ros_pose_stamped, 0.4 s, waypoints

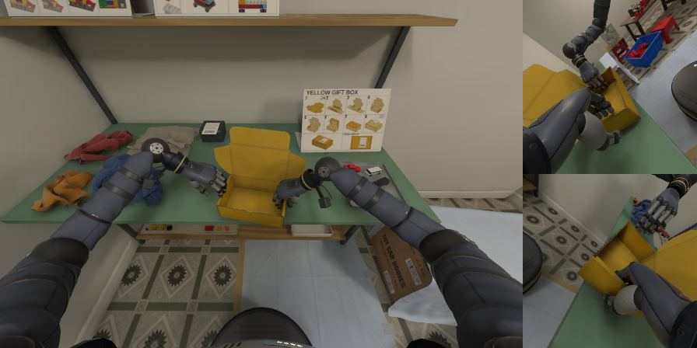R 500 -90 23, 5 0 -100, 5 100 0, 3, tips 17 43 122, 21 62 125, 4 60 125, -13 59 121, -28 59 109. L 508 168 90, 5 -19 -98, 16 97 -18, 36, tips 15 -21 124, 21 -72 126, 4 -73 125, -12 -73 121, -28 -75 110. Base. Head 0 46. Camera 131 0 576, 70 0 -72, 0 -100 0
right_pose: {position: {x: 0.4998, y: -0.0896, z: 0.0229}, orientation: {x: 0.026, y: 0.999, z: -0.001, w: 0.025}}
right_gripper: {position: 0.0030}
right_thumb: {thumb_x: 0.0168, thumb_y: 0.0432, thumb_z: 0.1222}
right_index: {index_x: 0.0207, index_y: 0.0621, index_z: 0.1250}
right_middle: {middle_x: 0.0036, middle_y: 0.0603, middle_z: 0.1251}
right_ring: {ring_x: -0.0125, ring_y: 0.0587, ring_z: 0.1210}
right_little: {little_x: -0.0275, little_y: 0.0591, little_z: 0.1089}
left_pose: {position: {x: 0.5080, y: 0.1684, z: 0.0897}, orientation: {x: 0.078, y: 0.992, z: -0.093, w: 0.033}}
left_gripper: {position: 0.0363}
left_thumb: {thumb_x: 0.0147, thumb_y: -0.0210, thumb_z: 0.1238}
left_index: {index_x: 0.0205, index_y: -0.0721, index_z: 0.1257}
left_middle: {middle_x: 0.0037, middle_y: -0.0725, middle_z: 0.1254}
left_ring: {ring_x: -0.0124, ring_y: -0.0729, ring_z: 0.1213}
left_little: {little_x: -0.0279, little_y: -0.0750, little_z: 0.1097}
base: {forward: 0.0000, left: 0.0000, turn_left: 0.000}
head: {pan: 0.001, tilt: 0.799}

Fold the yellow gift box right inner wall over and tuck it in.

right_pose: {position: {x: 0.4999, y: -0.0897, z: 0.0223}, orientation: {x: 0.027, y: 0.999, z: -0.002, w: 0.025}}
right_gripper: {position: 0.0000}
right_thumb: {thumb_x: 0.0196, thumb_y: 0.0701, thumb_z: 0.1073}
right_index: {index_x: 0.0197, index_y: 0.0448, index_z: 0.1183}
right_middle: {middle_x: 0.0046, middle_y: 0.0503, middle_z: 0.1201}
right_ring: {ring_x: -0.0125, ring_y: 0.0559, ring_z: 0.1198}
left_pose: {position: {x: 0.5108, y: 0.1702, z: 0.0686}, orientation: {x: 0.078, y: 0.992, z: -0.091, w: 0.035}}
left_gripper: {position: 0.0362}
left_thumb: {thumb_x: 0.0147, thumb_y: -0.0209, thumb_z: 0.1238}
left_index: {index_x: 0.0205, index_y: -0.0723, index_z: 0.1257}
left_middle: {middle_x: 0.0044, middle_y: -0.0721, middle_z: 0.1261}
left_ring: {ring_x: -0.0124, ring_y: -0.0726, ring_z: 0.1221}
left_little: {little_x: -0.0279, little_y: -0.0752, little_z: 0.1097}
